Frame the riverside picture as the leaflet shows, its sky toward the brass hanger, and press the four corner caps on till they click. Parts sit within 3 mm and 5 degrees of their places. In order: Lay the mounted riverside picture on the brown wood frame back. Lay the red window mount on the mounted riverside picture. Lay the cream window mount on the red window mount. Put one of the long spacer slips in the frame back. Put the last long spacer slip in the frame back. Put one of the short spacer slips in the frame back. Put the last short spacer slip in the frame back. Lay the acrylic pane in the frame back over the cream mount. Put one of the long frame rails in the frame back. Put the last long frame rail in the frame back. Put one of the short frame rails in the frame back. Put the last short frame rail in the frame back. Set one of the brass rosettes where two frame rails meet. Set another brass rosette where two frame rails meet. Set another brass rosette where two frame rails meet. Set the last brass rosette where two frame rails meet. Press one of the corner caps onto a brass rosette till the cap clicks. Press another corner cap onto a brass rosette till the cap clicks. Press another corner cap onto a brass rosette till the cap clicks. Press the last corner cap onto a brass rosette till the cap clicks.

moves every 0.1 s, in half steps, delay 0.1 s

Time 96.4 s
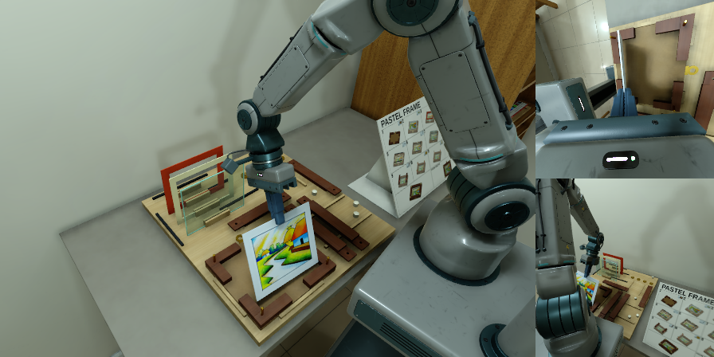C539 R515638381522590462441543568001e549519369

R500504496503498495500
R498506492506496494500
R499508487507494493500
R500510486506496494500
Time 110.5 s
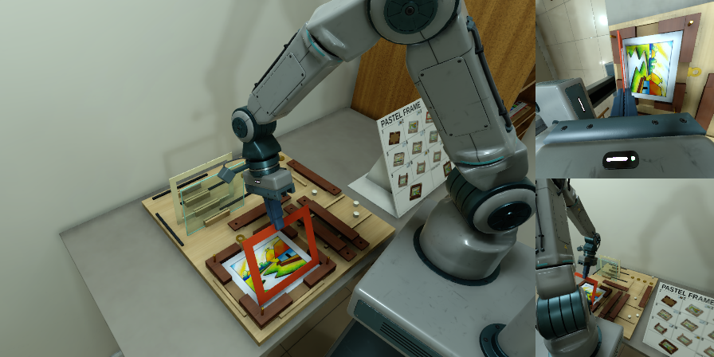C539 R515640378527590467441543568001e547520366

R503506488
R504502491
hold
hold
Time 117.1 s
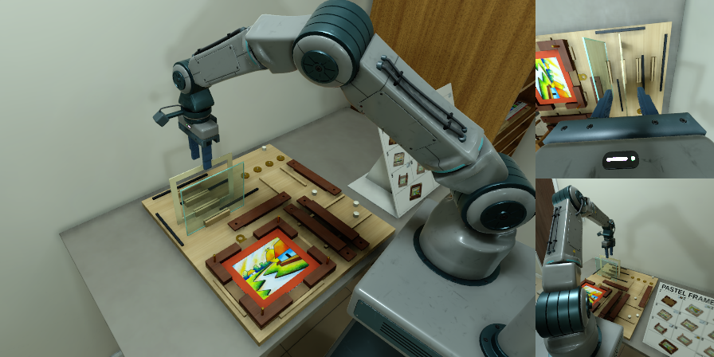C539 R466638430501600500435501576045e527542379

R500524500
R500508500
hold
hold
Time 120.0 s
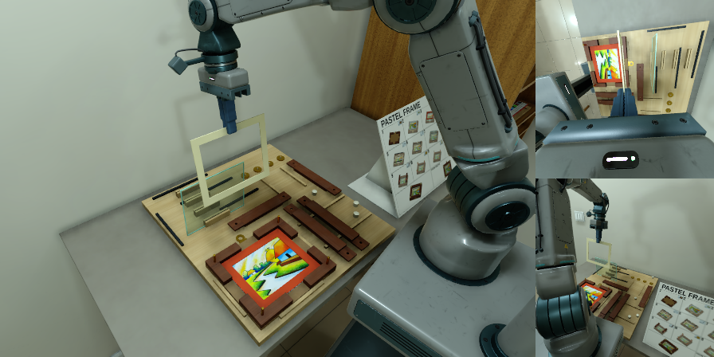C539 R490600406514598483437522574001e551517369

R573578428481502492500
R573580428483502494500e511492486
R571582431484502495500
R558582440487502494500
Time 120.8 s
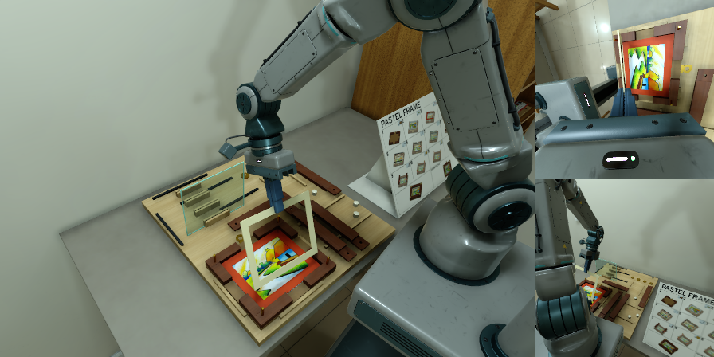C539 R514633382521590463441542569001e551517367

hold
hold
hold
hold
R501508498
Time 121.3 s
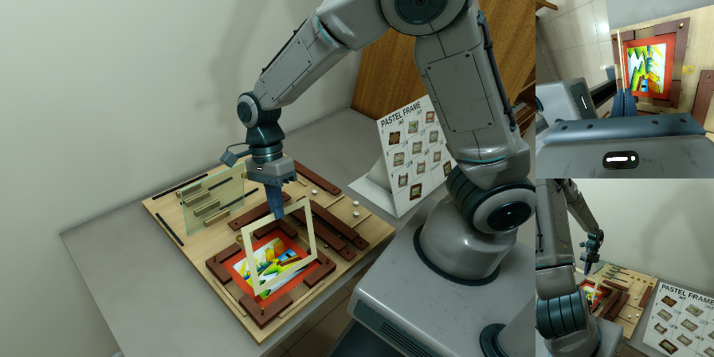C539 R515634381521590463441542569001e550518367

R504516498498498499500
R504522498
R503520499
R506512502
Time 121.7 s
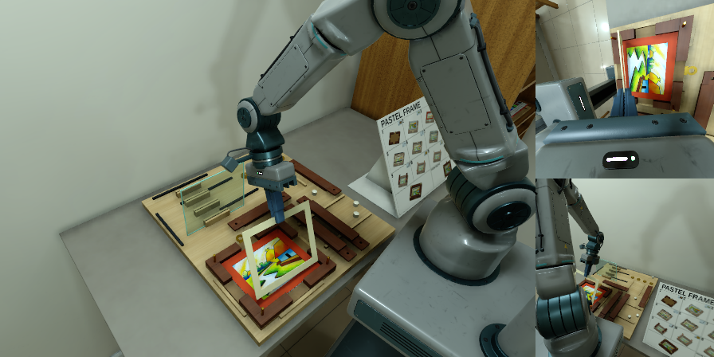C539 R515638381522590462441543568001e548519367

R508504503
R504502500501500498500
R500504496503498495500
R499506490506496494500
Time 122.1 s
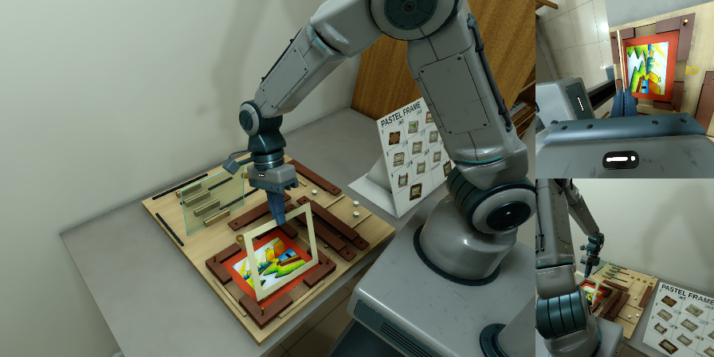C539 R516639381522590462441543568001e548519367

R499506487507496493500
R500508486507496493500
R500508486504496493500
R501506487503498495500
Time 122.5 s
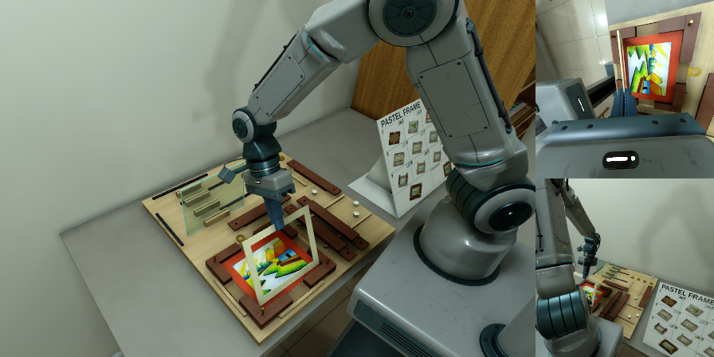C539 R515640378527590467441543568001e546521364

R505504489
R504504493
R503502495
hold
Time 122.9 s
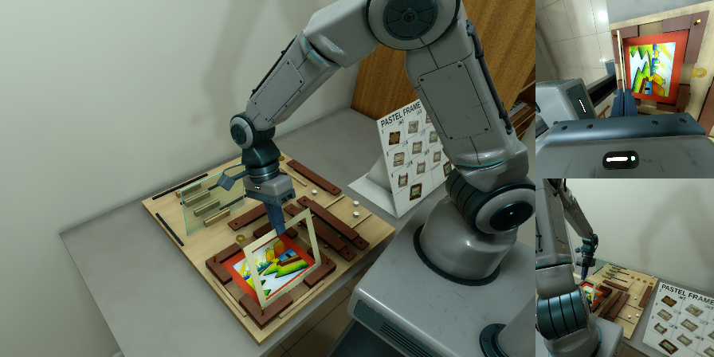C539 R516641377528590468441543569001e546521363

hold
hold
R501502498500500500540
R501502498500500500540
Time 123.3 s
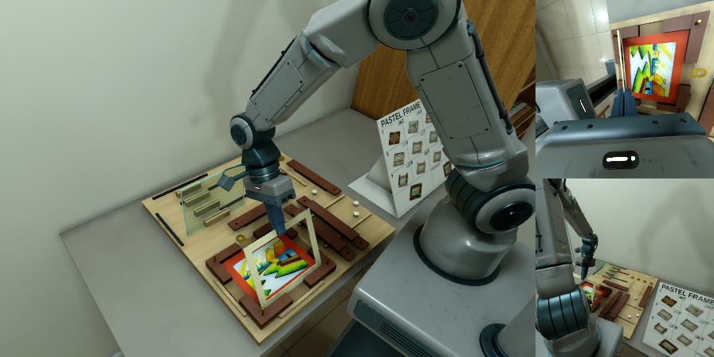C539 R516641376528590468441543569003e546521363

R500500500500500500526
hold
R496504507
R488510511
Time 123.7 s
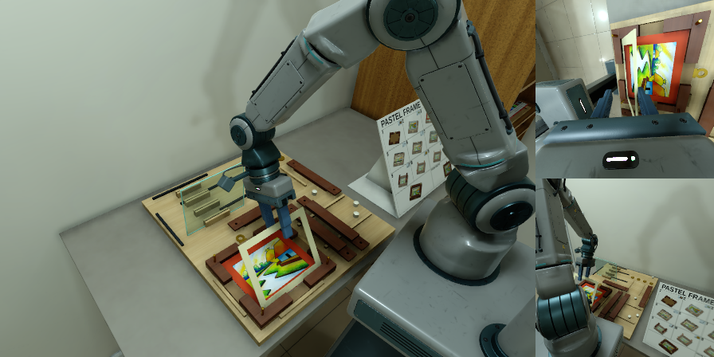C539 R516641376528590468441543569045e546521363

R479524522
R471538534
R467552540
R466560538
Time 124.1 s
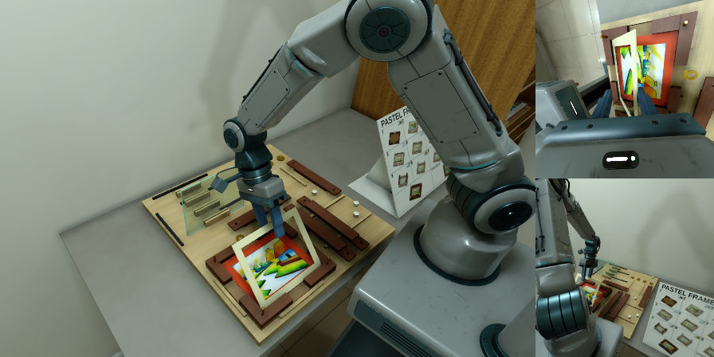C539 R510648382529590468441543569045e538528366

R471564534
R477568528
R480566523
R485560519
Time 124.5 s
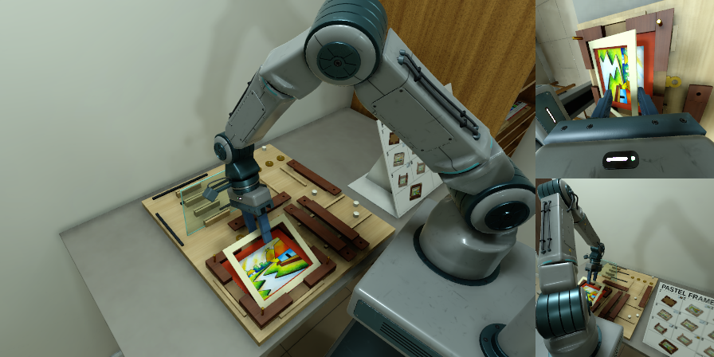C539 R506660388529590468441543569045e530536370

R489550514
R491540511
R492528509
R491516511
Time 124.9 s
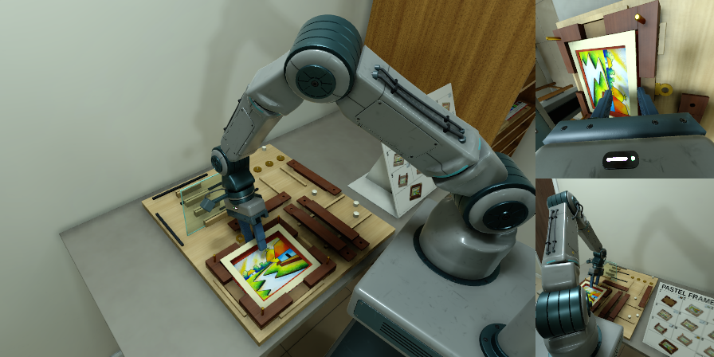C539 R503670391529590468441543569045e524546374

R490500512
R489484514
R489472514
R491468513
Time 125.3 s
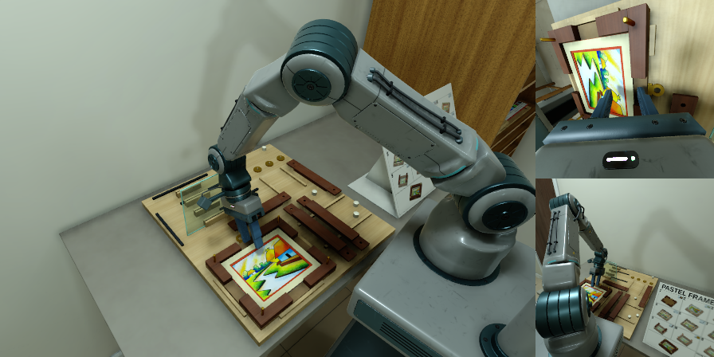C539 R501669393528590468441543569045e523547375

R493476510
hold
hold
hold
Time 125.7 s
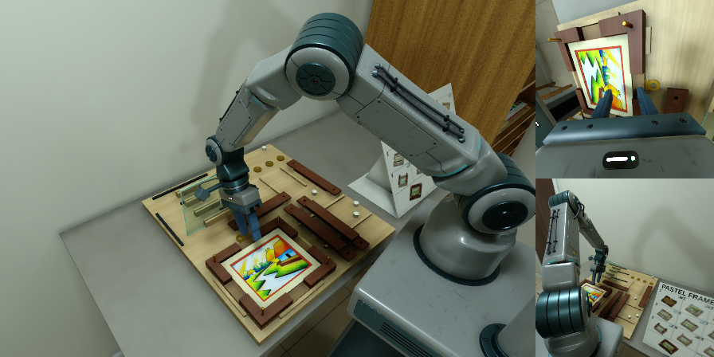C539 R500665394528590468441543569045e525545375

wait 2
R496484502500498500470
R493462507
R483430515503500502500
R474406526506500506500e531456485
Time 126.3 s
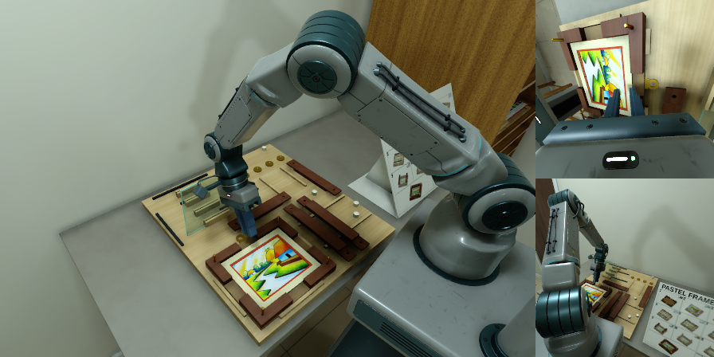C539 R499660395529590468441543568015e527541374

R456398543511500509500
R440404559514500511500
R432418568514500511500
R433434566514500511500
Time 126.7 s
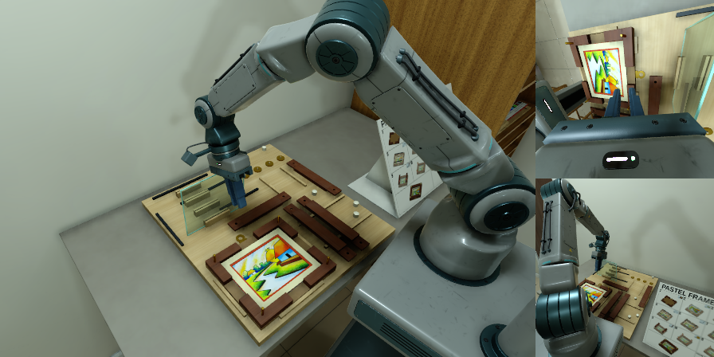C539 R489641405522594476438533571015e532535373

R448456550511500509500
R464476534507500507500
R478490524506500506500
R482498520
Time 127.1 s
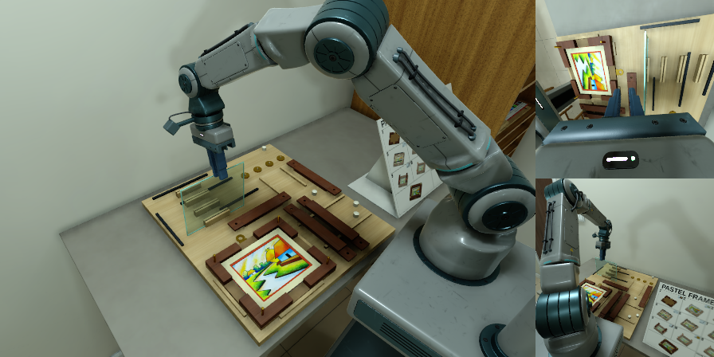C539 R479633414516597482436524573015e531537376

R483502515505500503500
R482502517505500503500
R477502521504500505500
R474504526506500506500
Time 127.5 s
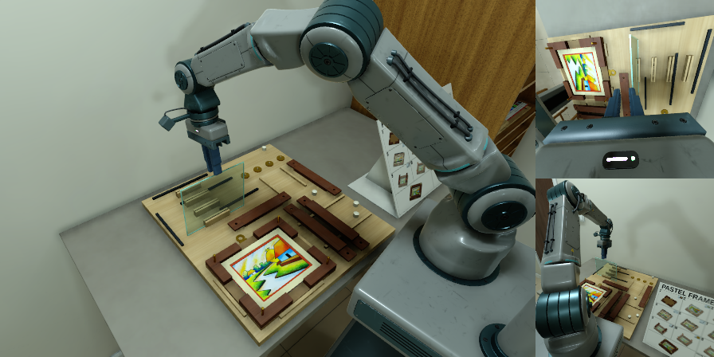C539 R476633417515598485436521574015e530538376

R474508526506500506500
R474514526506500506500
R462532537509500508500
R447556552512500510500
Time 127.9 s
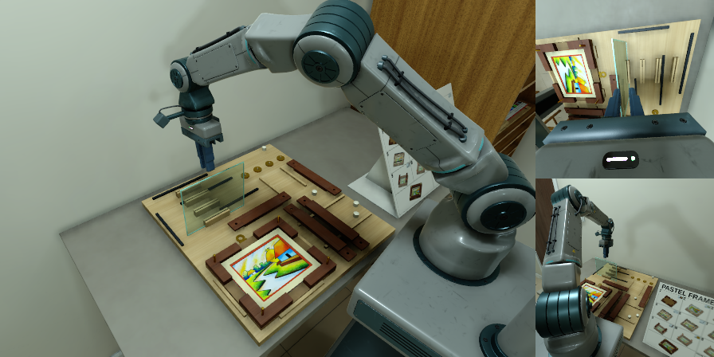C539 R471634422511599489435516575015e528542379

R434576565514500511500
R431588570516500513500
R428592570516500515500
R427592569516500515500
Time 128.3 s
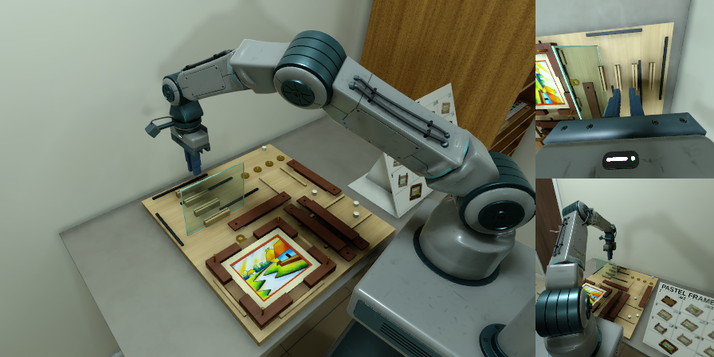C539 R459648434504600498435504576015e520556385

R430588567516500515500
R438584562515500514500
R457566544
R478546524506500506500
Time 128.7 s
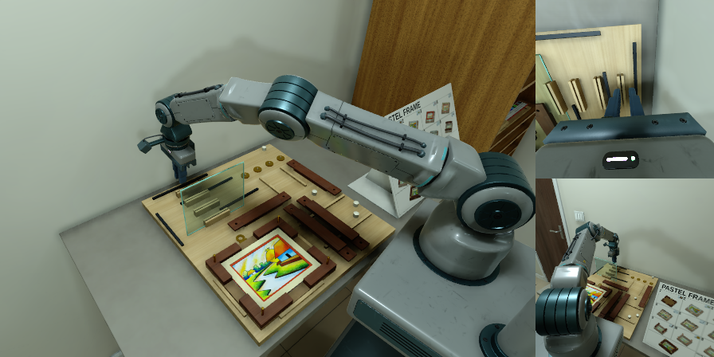C539 R445666448494600508435490575015e516578394

R490522508
hold
hold
hold
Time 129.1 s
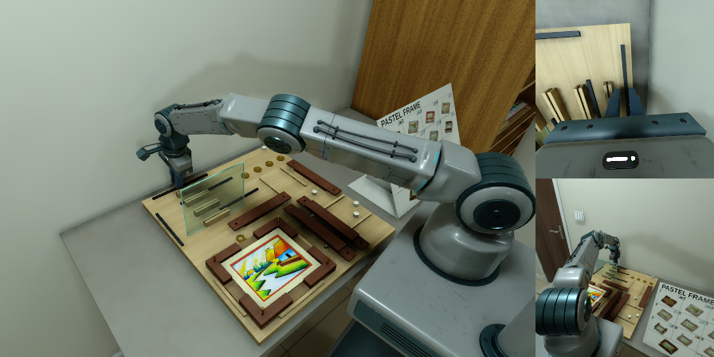C539 R442672450492599510435487575015e515586397

hold
R500510504
R499520509
R499526509
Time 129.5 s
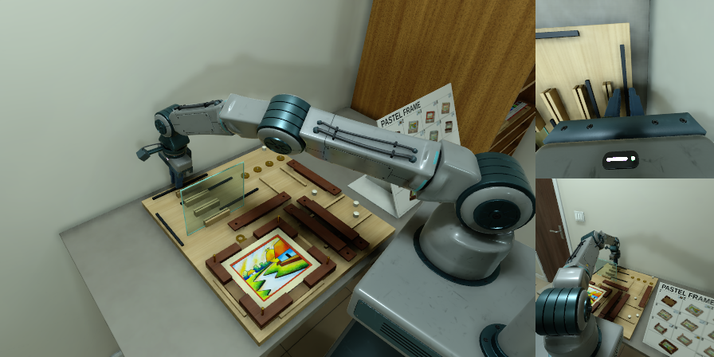C539 R442674451492599510435487575015e515588398

R498522506
R499514502
hold
R500500500
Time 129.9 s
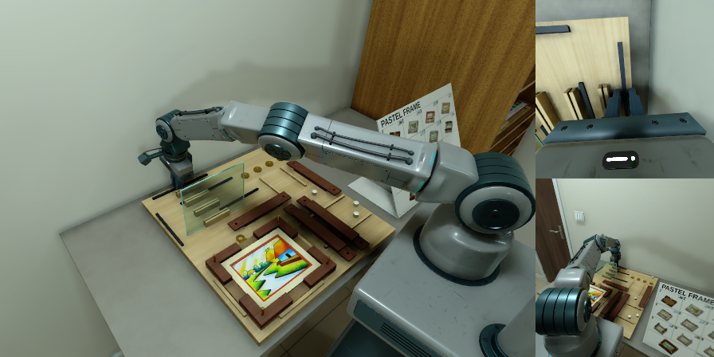C539 R441677452492599510435487575015e516591399

hold
hold
R500500500500500500485
hold
hold
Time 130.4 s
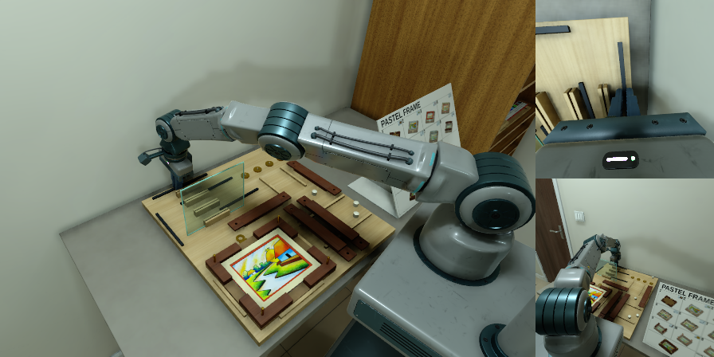C539 R441677452492599511435487575006e516591399

hold
R501498498
R503488499
R504474498
R507470500502498501500
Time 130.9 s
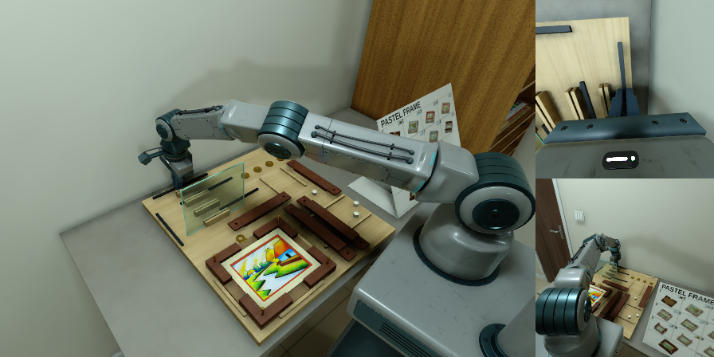C539 R442675452492599510435487575006e515588398

R514472500500492500500
R534460503501482498500
R557442508500472496500
R580424509502462494500
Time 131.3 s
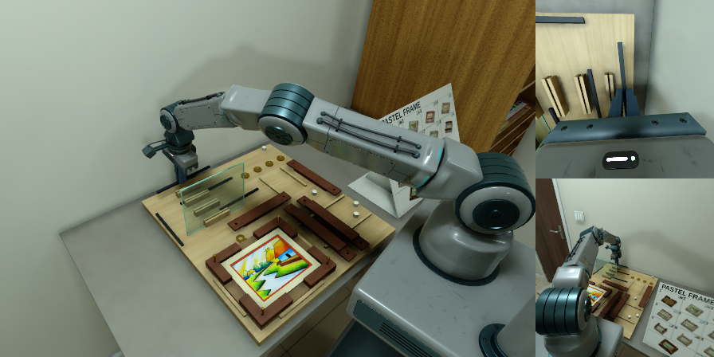C539 R446668452491599510429486569006e516580397

R593416510503454492500e539376485
R601412510503450492500
R603410510503450492500
R603410510502450494500
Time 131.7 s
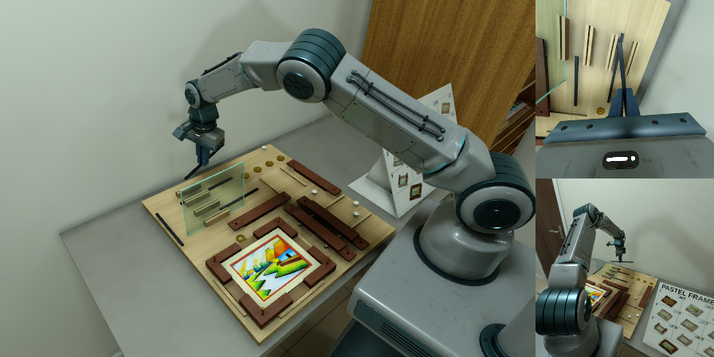C539 R465652454492599509410489543006e523555394

R601412510502450494500
R592424509502454494500
R577438510502462494500
R552462508502472494500
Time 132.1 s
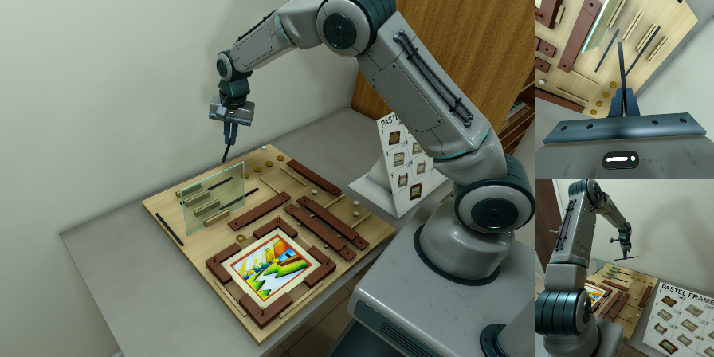C539 R484635455492599508401492511006e538535394

R533482505500482496500
R524496504499488497500
R528500504499488497500
R544506505501478498500
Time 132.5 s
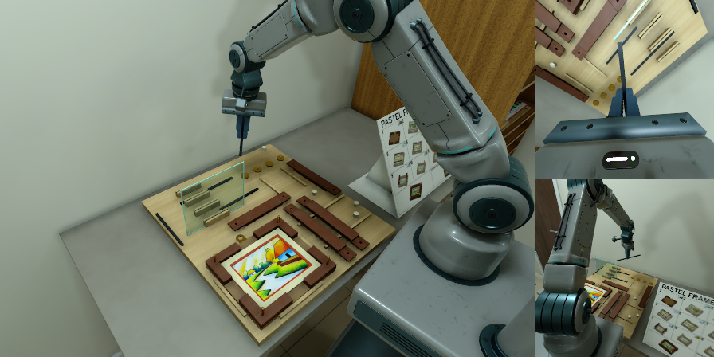C539 R491632456494600507400494498006e544529394

R566516505502466497500
R594526509500452496500
R612532504502440494500
R605538475502430494500
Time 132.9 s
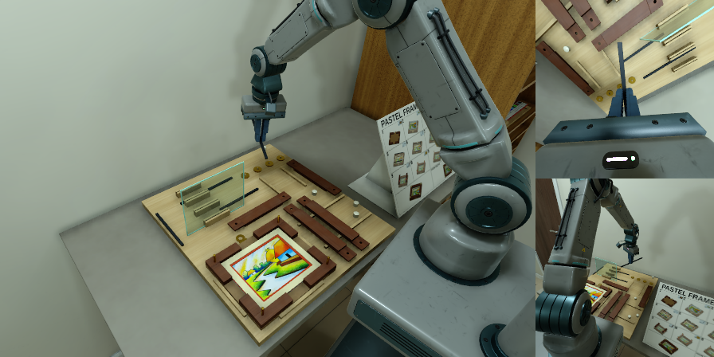C539 R509636458494600506406497466006e554523398

R581542438502426494500
R547542402500428493500
R522540381500432493500
R509536372502434494500
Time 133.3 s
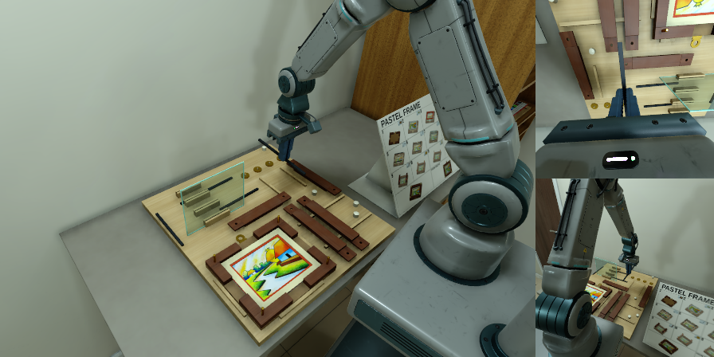C539 R521645440496600504434500425006e561518396

R506536370502434494500
R506536370499434494500
R506538370499434494500
R507536371498434496500
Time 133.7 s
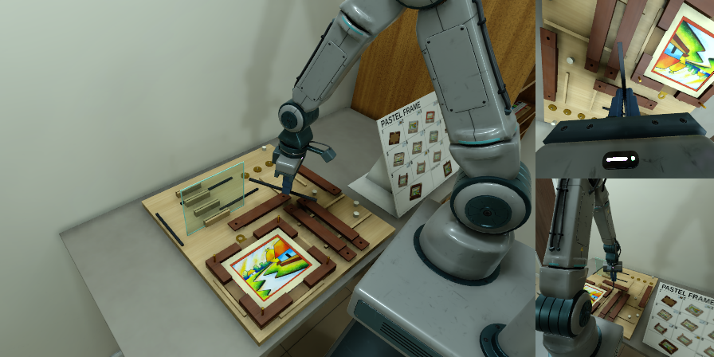C539 R522651417497600503470502405006e560517391

R508536370498434496500
R507538371498436496500
R506540373499436497500
R505540382498442499500
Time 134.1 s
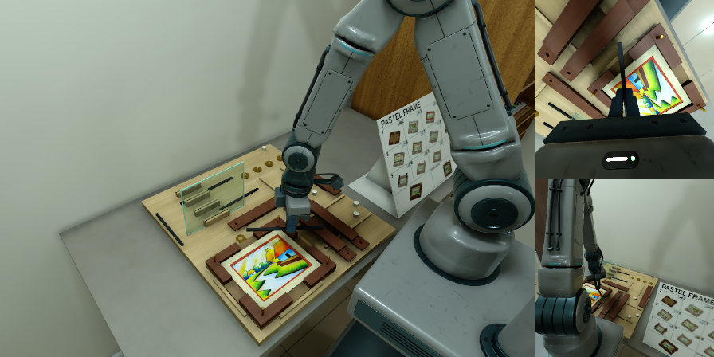C539 R524660388499600502521502402006e553518380

R505538396498450499500
R505530429498464499500
R501522458498478499500
R501520479498490499500
